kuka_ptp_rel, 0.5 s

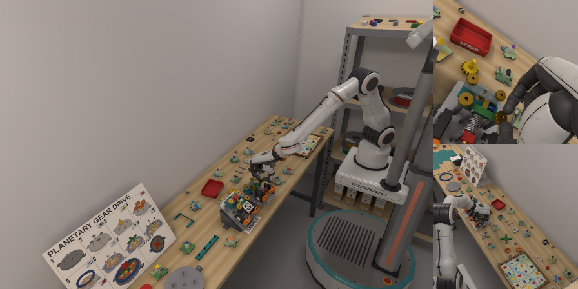R joints -57 23 105 -63 52 83, 478 454 71, 0 0 -100, 100 -8 0, 4, tips 20 47 155, 26 80 155, 9 64 89, -15 61 79, -31 60 72. Torso joints 504. Base. Camera -60 1421 1004, 54 -65 -54, -80 -60 -8

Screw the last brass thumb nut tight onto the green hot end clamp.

PTP_REL {A1 0.03, A2 -0.07, A3 0.09, A4 0.00, A5 -0.06, A6 0.03}
GRIP(6.6)
SET_thumb({thumb_x -12.3, thumb_y -24.3, thumb_z 12.2})
SET_index({index_x -2.9, index_y 16.8, index_z 7.8})
